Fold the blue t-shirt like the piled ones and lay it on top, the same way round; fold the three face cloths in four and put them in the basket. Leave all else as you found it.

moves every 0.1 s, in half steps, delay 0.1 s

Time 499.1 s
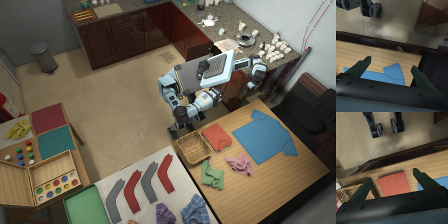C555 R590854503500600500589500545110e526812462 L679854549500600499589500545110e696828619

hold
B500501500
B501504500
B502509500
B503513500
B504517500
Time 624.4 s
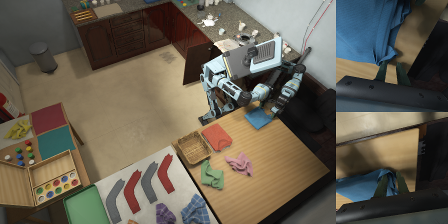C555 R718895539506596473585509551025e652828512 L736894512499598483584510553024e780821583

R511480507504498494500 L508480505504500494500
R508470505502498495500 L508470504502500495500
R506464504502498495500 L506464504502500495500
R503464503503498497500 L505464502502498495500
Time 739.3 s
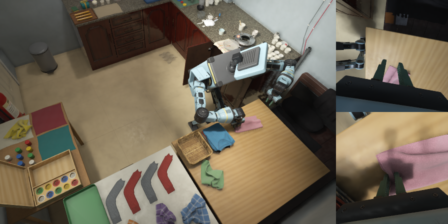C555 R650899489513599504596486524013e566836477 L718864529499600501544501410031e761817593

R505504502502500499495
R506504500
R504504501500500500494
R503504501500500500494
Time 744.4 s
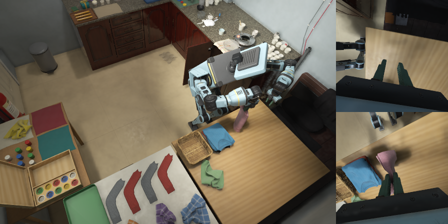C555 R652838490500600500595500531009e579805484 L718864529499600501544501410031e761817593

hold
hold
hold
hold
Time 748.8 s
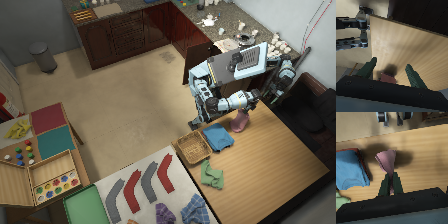C555 R658851493500600500583500556009e583812482 L720866539461589478550501414079e766830623

R528528513500502500500 L508494505502504495500
R528528513500504500500e525506504 L508494504502504495500
R528528513e527504505 L508496504502502495500
R528526513500502500500 L508496504502502495500
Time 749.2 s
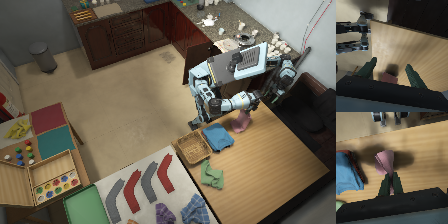C555 R664857496500600500584500554009e589814483 L722865540464591480548500412079e766830622

R526526514500504500500 L508498504502502495500
R526528514 L507500502503502497500
R526526514500504500500 L505500502503502497500
R528526511500504500500 L505500502501502497500
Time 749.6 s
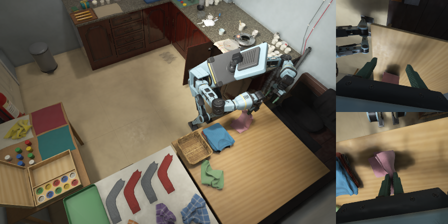C555 R670863499500600500585500552009e595816484 L724864540467593483547500412079e766829622

R528524511499506498500 L505500502501502497500
R526524514 L505500502
R524524514500504500500 L505500502500502500500
R526526512500506500500 L505500502499504498500
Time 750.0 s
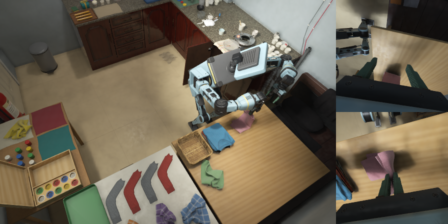C555 R676868501500600499587500549009e600819485 L725864541468593484546500411079e766829621

R526524512500506500500 L503500503
R526524512502504499500 L503500501501502497500
R526524512500504500500
R524524513e523504511
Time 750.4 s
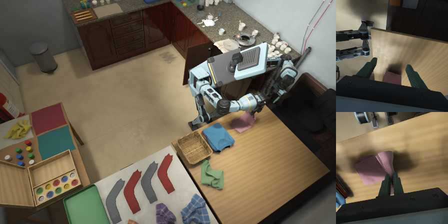C555 R681873504500600500589500546009e606822487 L726864541469594485544500410079e766829622

R524522513
R521518511
R518518508
R518516508
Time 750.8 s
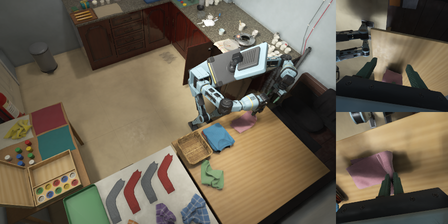C555 R686878507500600499589500545009e611823489 L726864541469594485544500410079e766829621

R515516507
R513512506
R510508505
R508506504
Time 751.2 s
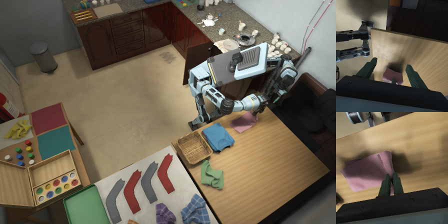C555 R689881508500600499589500545009e614825491 L726864541469594485544500410079e766829621

R506506504
R503504503
hold
hold
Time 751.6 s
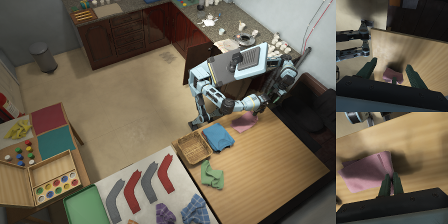C555 R690882509500600499589500545009e615826492 L726864541469594485544500410079e766829621

hold
B500505500
B500512500
B500520500
B500526500
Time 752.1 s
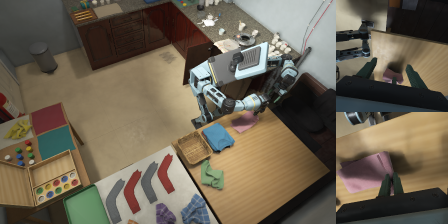C555 R693882510500600499589500545009e617826492 L728864542469594485544500410079e768829622

B500530500
B500530500
B500527500
B500521500
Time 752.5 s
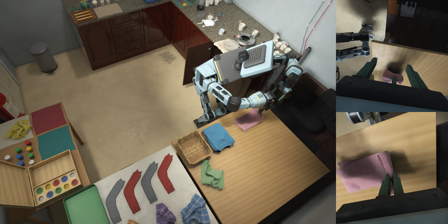C555 R705882516500600499589500545009e628826498 L740864548469594485544500410079e779829628

R497500499502500499500 B500513500
hold
hold
hold
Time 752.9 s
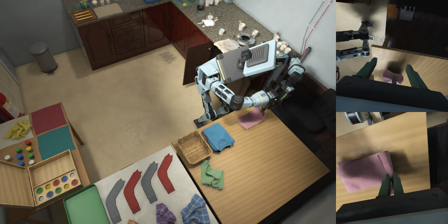C555 R709882518500600500589500545009e634826500 L745864550469594485544500410079e785829631

hold
R503500501
hold
hold
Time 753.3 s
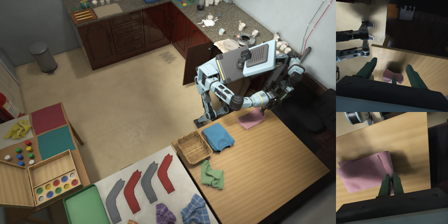C555 R709882518500600500589500545009e634826500 L744864550469594485544500410079e785829630

hold
R497496497
R492492495
R485488493
R481486488
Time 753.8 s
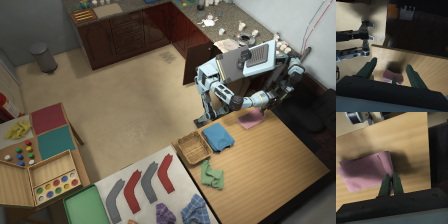C555 R708881517500600500589500545009e633826500 L744864550469594485544500410079e785829630

R475482484
R470480483
R467482480500502500500
R465486479
